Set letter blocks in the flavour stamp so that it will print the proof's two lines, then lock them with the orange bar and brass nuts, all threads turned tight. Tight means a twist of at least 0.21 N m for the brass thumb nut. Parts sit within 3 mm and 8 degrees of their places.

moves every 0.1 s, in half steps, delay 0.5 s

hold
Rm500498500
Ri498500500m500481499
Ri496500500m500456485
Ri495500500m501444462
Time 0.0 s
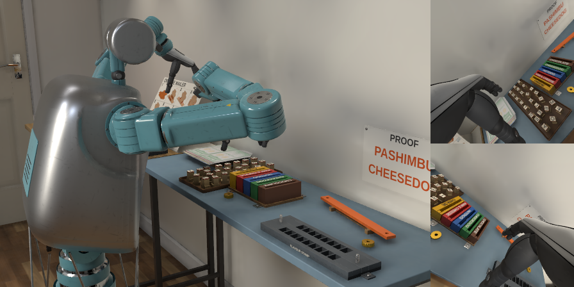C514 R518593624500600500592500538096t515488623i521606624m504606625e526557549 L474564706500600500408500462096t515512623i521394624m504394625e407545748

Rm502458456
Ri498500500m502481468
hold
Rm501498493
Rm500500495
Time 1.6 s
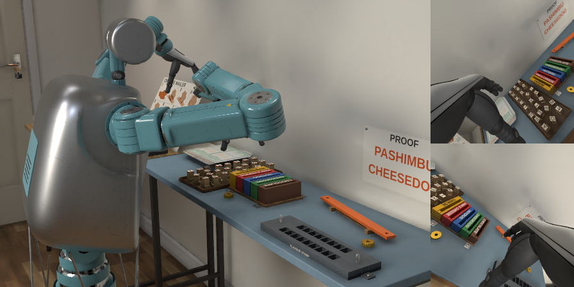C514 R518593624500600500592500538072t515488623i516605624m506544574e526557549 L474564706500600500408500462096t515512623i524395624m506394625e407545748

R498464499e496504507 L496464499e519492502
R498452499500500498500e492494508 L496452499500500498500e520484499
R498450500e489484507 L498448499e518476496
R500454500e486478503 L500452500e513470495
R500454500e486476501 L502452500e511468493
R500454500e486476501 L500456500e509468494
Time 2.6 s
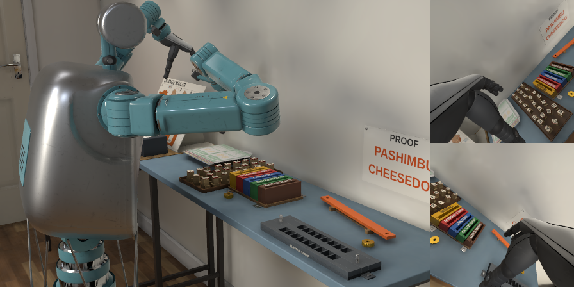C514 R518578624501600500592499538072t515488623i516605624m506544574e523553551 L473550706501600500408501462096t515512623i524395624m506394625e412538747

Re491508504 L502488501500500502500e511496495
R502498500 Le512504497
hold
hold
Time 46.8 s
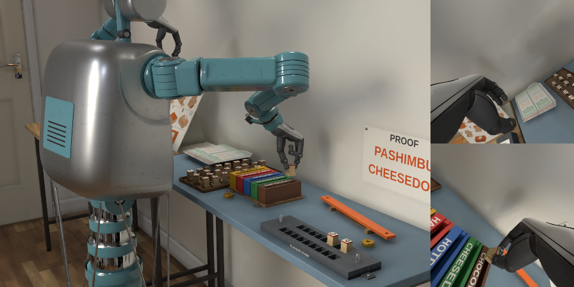C514 R558619653499599483599503511005t515532624i516559625m506545562e547541592 L458539752500600500423500436039t515481624i524426625m506426625e390532772

R522502357499616504500t503519493
R520502358500614502500
R520500360500614500500
R519500360502614500500
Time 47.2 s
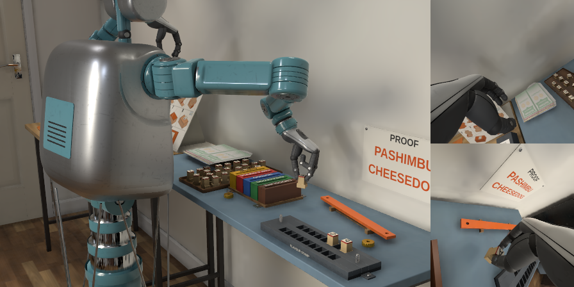C514 R563619624486599491575505434005t515532624i516559625m506545562e543543578 L458539752500600500423500436039t515481624i524426625m506426625e390532772

R519500360502614500500
R519500362500610500500
R516500369500604500500
R514506392500588498500
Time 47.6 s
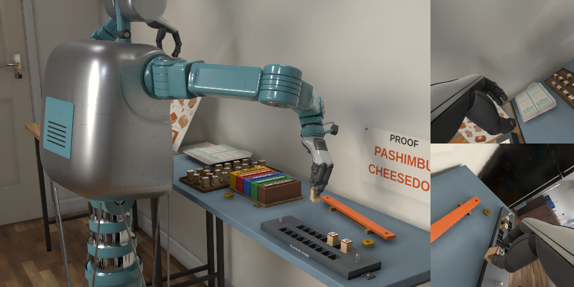C514 R568619591483598508491506401005t515532624i516559625m506545562e536545563 L458539752500600500423500436039t515481624i524426625m506426625e390532772

R509518434500554498500
R504528472500522498500
R503530493
R501524498
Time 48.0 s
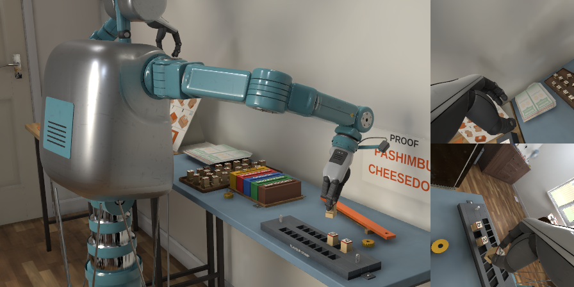C514 R571619566492598518429507430005t515532624i516559625m506545562e529546555 L458539752500600500423500436039t515481624i524426625m506426625e390532772

R500514500498500500500
hold
hold
hold
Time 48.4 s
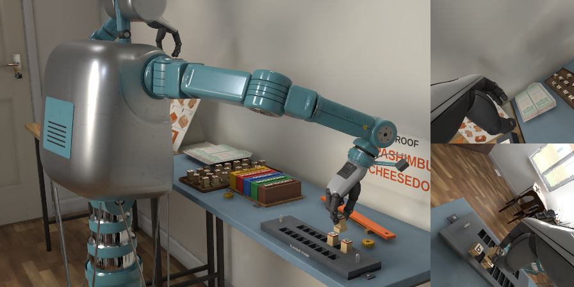C514 R573624557498598519413508451005t515532624i516559625m506545562e530547555 L458539752500600500423500436039t515481624i524426625m506426625e390532772

R500510500
R499522502
R499528502
R500528500502498500500
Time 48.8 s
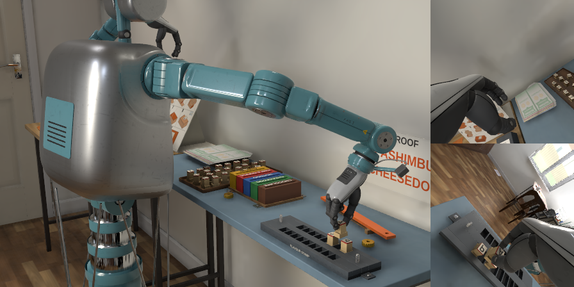C514 R573626557498598519413508451005t515532624i516559625m506545562e531548556 L458539752500600500423500436039t515481624i524426625m506426625e390532772

R500522500
R500514498
R496506499
R495504497498500500500
R500506500494500508500
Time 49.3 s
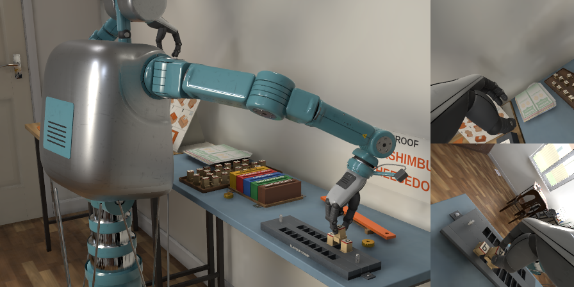C514 R572631558498598519414508450005t515532624i516559625m506545562e532549558 L458539752500600500423500436039t515481624i524426625m506426625e390532772

R507508503490500517500
R507506504493500514500
hold
hold
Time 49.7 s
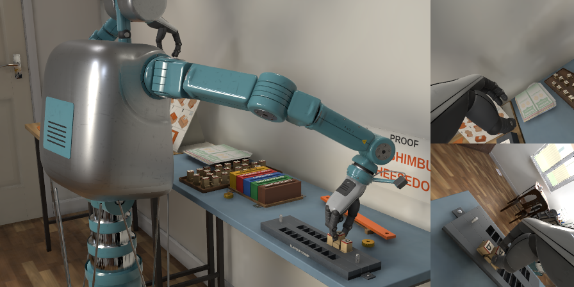C514 R572633557498598519414508450005t515532624i516559625m506545562e532550558 L458539752500600500423500436039t515481624i524426625m506426625e390532772

hold
hold
R500506502499500502500
R502510501497500505500t501514496i502486496
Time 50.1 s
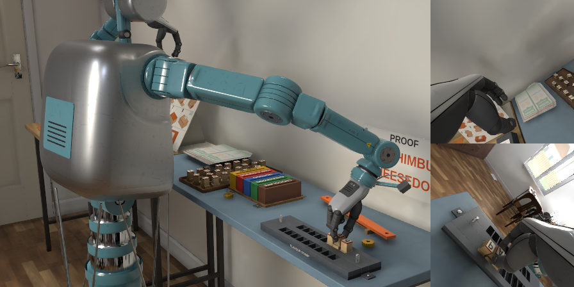C514 R573634558490598515413499450005t515532624i516559625m506545562e536553565 L458539752500600500423500436039t515481624i524426625m506426625e390532772

R502508501t501505499i501495499
Rt500499500i500500499
Rt500499500i500501500
Rt500498500i500502500
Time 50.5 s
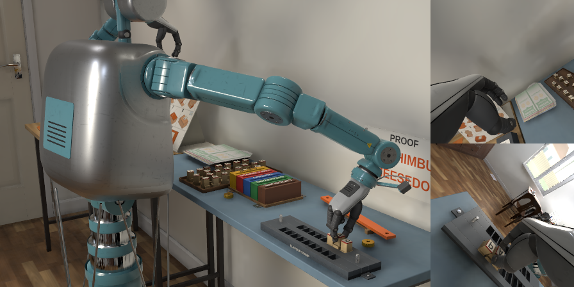C514 R573634558490598515414499450005t515532624i516559625m506545562e537553566 L458539752500600500423500436039t515481624i524426625m506426625e390532772

Rt500498500i500502500
Rt500494499i499506499m500500502
Rt500495500
Rt500497500i500504500m500500505
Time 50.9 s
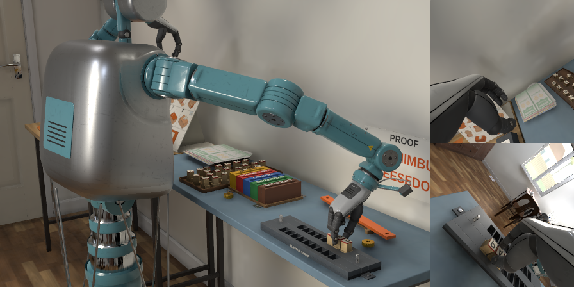C514 R573636558488598513414496450008t515530624i515561626m507545562e538555568 L458539752500600500423500436039t515481624i524426625m506426625e390532772

Rm500499508
R500498500
R500482500m500501504
R500464502m500500502
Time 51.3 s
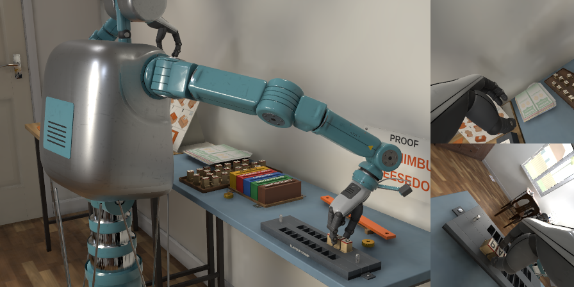C514 R573636558488598513414496450013t515527624i515565625m507545563e538555568 L458539752500600500423500436039t515481624i524426625m506426625e390532772

R498446509498494500500m500500502
R491440523498486500500m500499503
R482458554498466499500
R471484587497448497500
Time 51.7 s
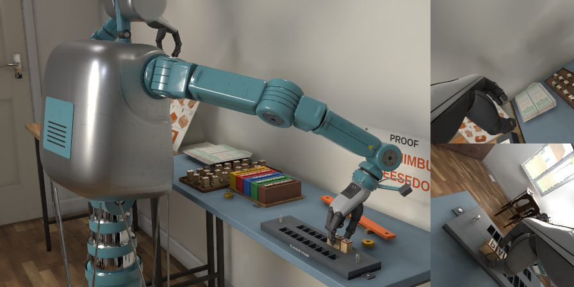C514 R573635558488598513414496450016t515525624i515568626m507544571e537554567 L458539752500600500423500436039t515481624i524426625m506426625e390532772

R464498611497432495500
R459502623496424493500
R456502629496420493500e521492530
R454502630498420492500
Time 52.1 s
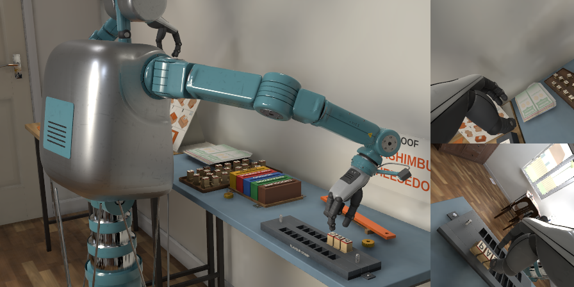C514 R571624563487599511420496440015t515525624i515568626m507544574e534548561 L458539752500600500423500436039t515481624i524426625m506426625e390532772

R456500629501422494500
R454502628501422494500
R456502627503420493500
R456502627504420493500e534504591
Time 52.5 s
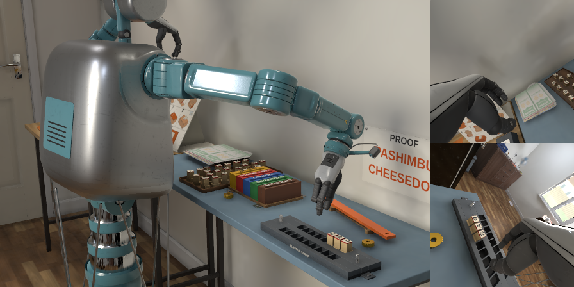C514 R564624584489599502455497411015t515525624i515568626m507543574e535547562 L458539752500600500423500436039t515481624i524426625m506426625e390532772

R456502627504420493500e530502600
R455502625506422492500e522502602
R455502624507422494500e514504595
R457500623507420496500e507502593
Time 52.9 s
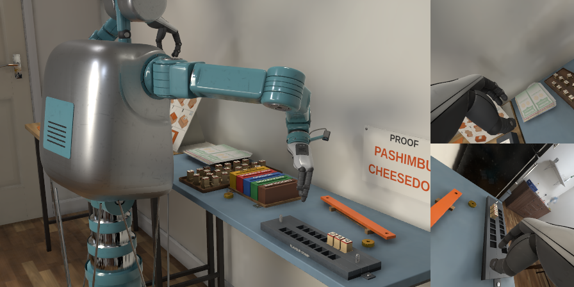C514 R554624614497600496518497402015t515525624i515568626m507543574e543548577 L458539752500600500423500436039t515481624i524426625m506426625e390532772

R457502625508420498500e502498588
R460502627510420498500e496496579
R459500625510422498500e494492569
R459500625510422500500e493490559
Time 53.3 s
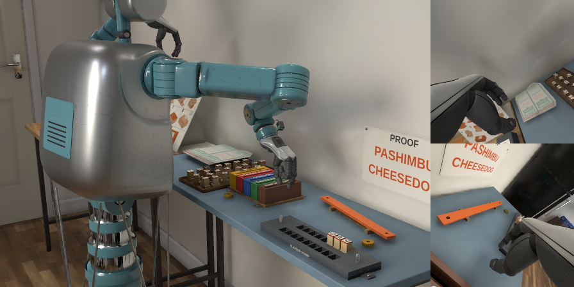C514 R545624641503600500569498427015t515525624i515568626m507543574e548548598 L458539752500600500423500436039t515481624i524426625m506426625e390532772

R461502624511420502500e491488551
R462502626511420504500e491490541
R464506617509426504500e490494537
R469514606509432504500e489500533
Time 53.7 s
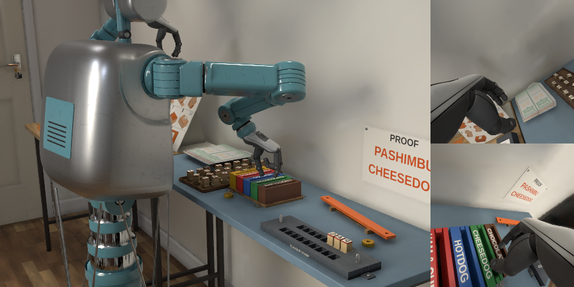C514 R537624664503600506596499470015t515525624i515568626m507543574e547548616 L458539752500600500423500436039t515481624i524426625m506426625e390532772

R480524574507452503500
R492528537505478503500
R500522510502494501500
hold
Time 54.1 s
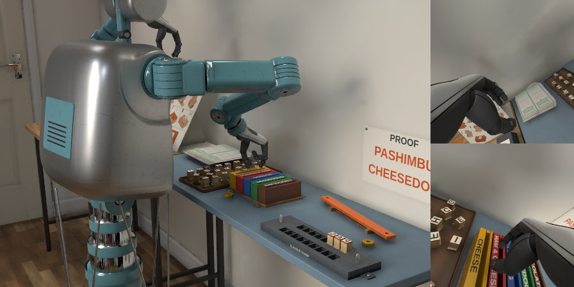C514 R528625690496599513596500527015t515525624i515568626m507543574e545546626 L458539752500600500423500436039t515481624i524426625m506426625e390532772

hold
hold
R502502500
R502502501
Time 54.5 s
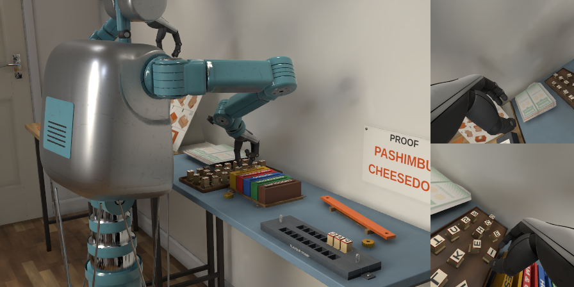C514 R523630703491599514585500553015t515525624i515568626m507543574e543548630 L458539752500600500423500436039t515481624i524426625m506426625e390532772

R504502507500502500500
R503506514500504500500
R503520512
R501530506
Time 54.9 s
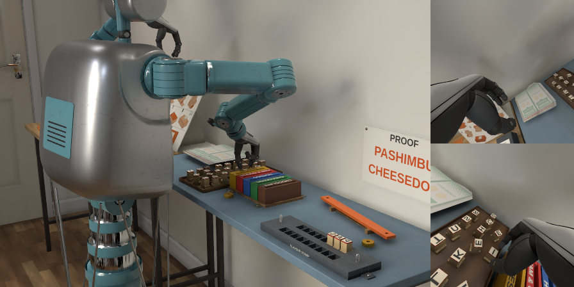C514 R524630703491599515585500553015t515525624i515568626m507543574e544549630 L458539752500600500423500436039t515481624i524426625m506426625e390532772

R500528502
R502520500t500504500i500496500
Rt500505500i500495500e499500504
R500502500i500494500
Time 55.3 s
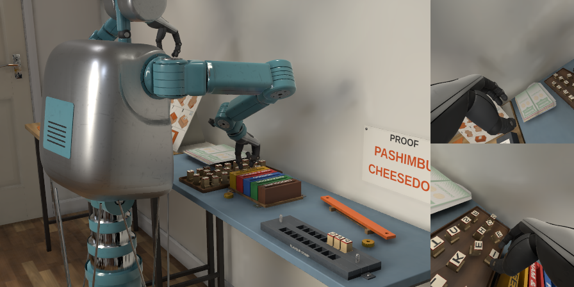C514 R524633706491599515586500552015t515525624i515568626m507543574e543550632 L458539752500600500423500436039t515481624i524426625m506426625e390532772

Rt500504500i500494500
Rt500504500i500494500
R500500500t500504500
Rt500504499i501494498
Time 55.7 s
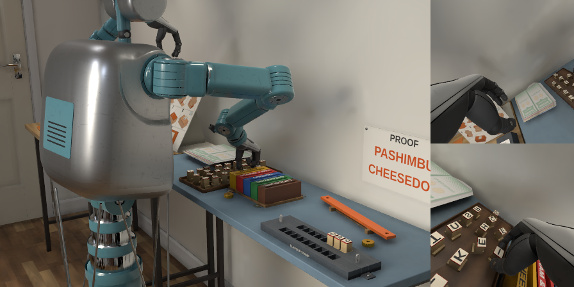C514 R525637706491599515586500552011t515528624i516565626m507543574e542553632 L458539752500600500423500436039t515481624i524426625m506426625e390532772

Rt501511496i502488495m500500497
Rt502518493i503482492
Rm500500497
R500496500t502518494i503483494m500500497
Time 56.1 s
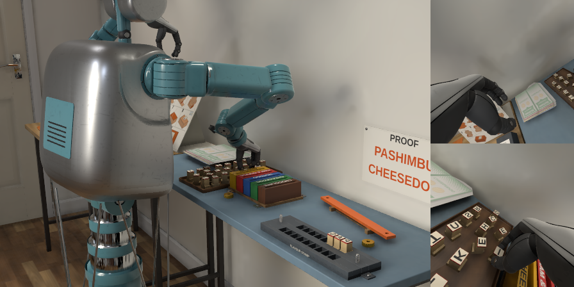C514 R525637706491599515586500552006t515531625i515561626m507544574e542553633 L458539752500600500423500436039t515481624i524426625m506426625e390532772

R500482500m500500497
R500462500m500500497
R500436500
R503422493500496500500m500500497e510446479
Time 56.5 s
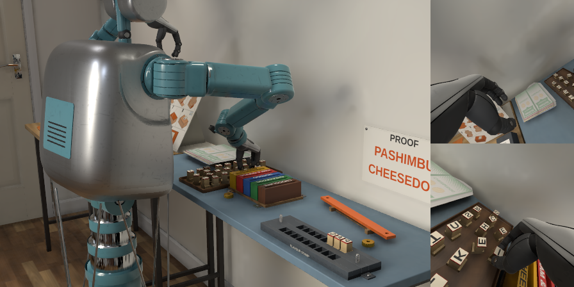C514 R525637706491599515586500552005t515532624i516559625m507544571e542553633 L458539752500600500423500436039t515481624i524426625m506426625e390532772

R509436475500484500500e516444455
R519460448498464500500e522454419
R530484411497440503500m500500497
R535494385497422503500e514474330
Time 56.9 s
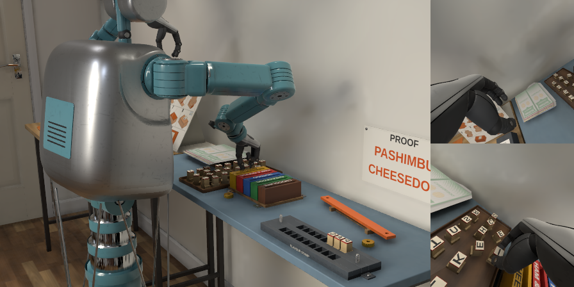C514 R525629706491599515586500552005t515531624i516559625m507544568e543548631 L458539752500600500423500436039t515481624i524426625m506426625e390532772

R532500384499420502500
R528502393499426502500m500501498
R525500416499440502500e483438444
R523498441498458500500e487464464
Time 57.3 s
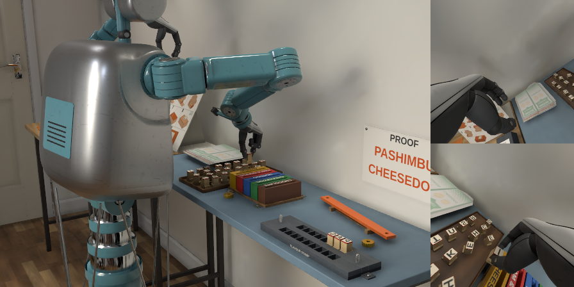C514 R529620692487599510565501576005t515531624i516559625m507544565e547538614 L458539752500600500423500436039t515481624i524426625m506426625e390532772

R518500455498468500500e491498463
R515502458498472500500e492518459
R513500460500472500500
R511500460500470500500
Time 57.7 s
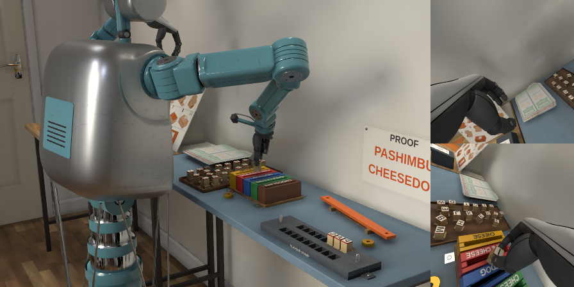C514 R534619671483598502522502598005t515531624i516559625m507545563e545529590 L458539752500600500423500436039t515481624i524426625m506426625e390532772

R511500452498464500500
R520502429498450500500e481552445
R526500408498434499500e477556446
R531500388498422499500
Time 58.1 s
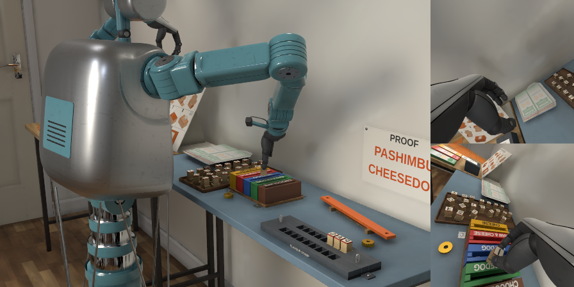C514 R537619664483599498505503600005t515531624i516559625m507545562e543531581 L458539752500600500423500436039t515481624i524426625m506426625e390532772

R535498377498414499500
R535500371498410500500
R537502370498408499500
R537502368497408497500
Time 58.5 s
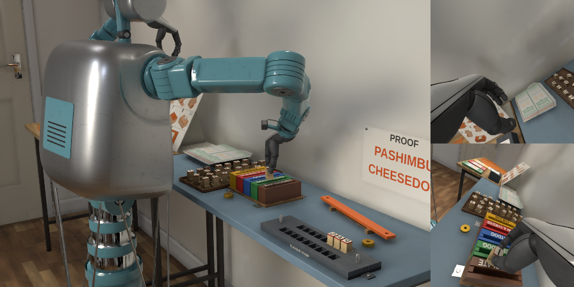C514 R541620649485598492471504596005t515531624i516559625m507545562e540542569 L458539752500600500423500436039t515481624i524426625m506426625e390532772

R536500366497408497500
R536500366495408497500e490494484
R539502368495408497500
R539500368497408497500
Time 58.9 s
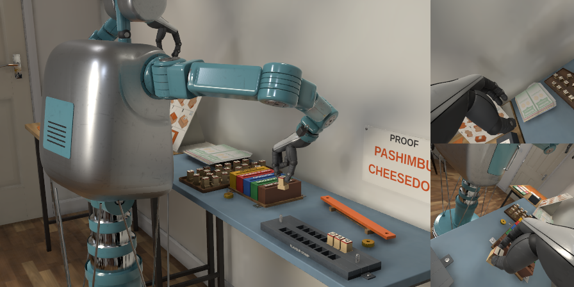C514 R549619623493599485420504560005t515531624i516559625m507545562e537544565 L458539752500600500423500436039t515481624i524426625m506426625e390532772

R537500370497410497500
R528506401497430497500
R519516440497458497500
R510530473497480497500
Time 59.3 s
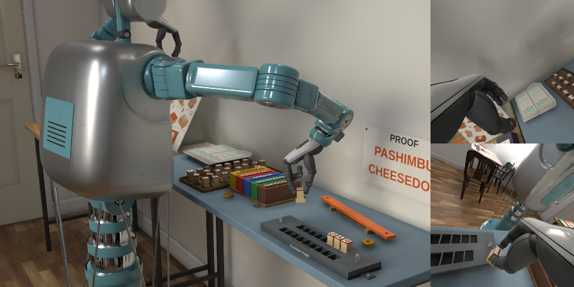C514 R558619592507599485401506492005t515531624i516559625m507545562e534544561 L458539752500600500423500436039t515481624i524426625m506426625e390532772

R506544490
R502544500
R500532502
R500516500
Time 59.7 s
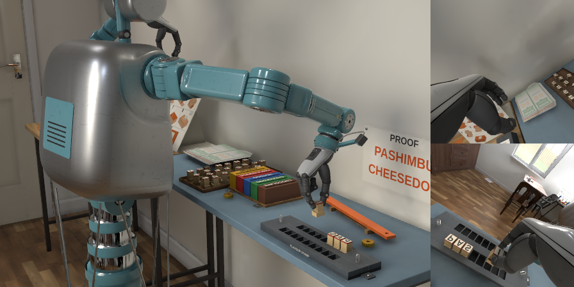C514 R563621575514598489412507454005t515531624i516559625m507545562e528545553 L458539752500600500423500436039t515481624i524426625m506426625e390532772

R500506500
R500502500
hold
hold
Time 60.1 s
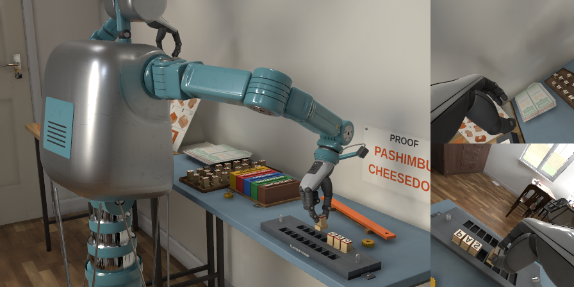C514 R563629573515598489413507451005t515531624i516559625m507545562e530546555 L458539752500600500423500436039t515481624i524426625m506426625e390532772

R499508502
R497516503502502500500
R499516502
R498512500
R496508499
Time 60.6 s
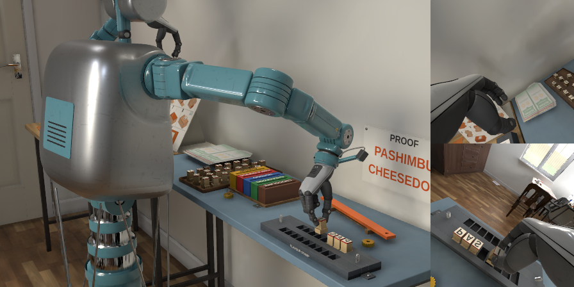C514 R563630573515598489413508451005t515531624i516559625m507545562e530546556 L458539752500600500423500436039t515481624i524426625m506426625e390532772

R495504497498500500500
R502504500494500510500
R507508503490500517500
R507506504493500514500
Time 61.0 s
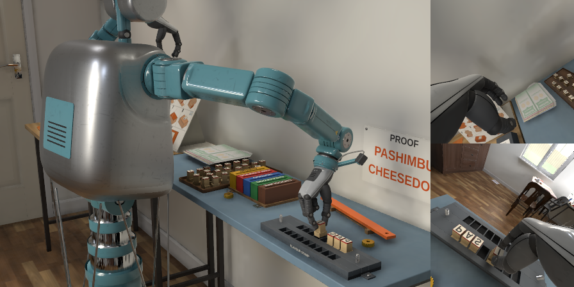C514 R563633574515598489413508452005t515531624i516559625m507545562e531547557 L458539752500600500423500436039t515481624i524426625m506426625e390532772

hold
R500500500500500500500
hold
hold
